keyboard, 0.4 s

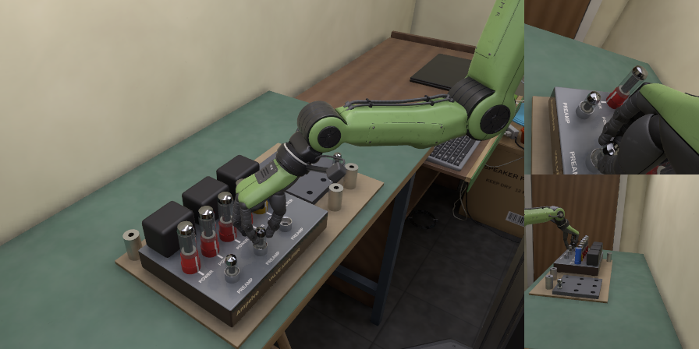R -12 542 581, -3 100 -2, -97 -3 -24, 11, tips 15 31 124, 25 56 126, 6 58 125, -10 43 56. Base. Camera 653, -1 58 81, 100 1 0

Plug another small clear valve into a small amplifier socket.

> f7 x11 thumb 1 9 -5 index -1 -5 -2 middle -1 -5 -2
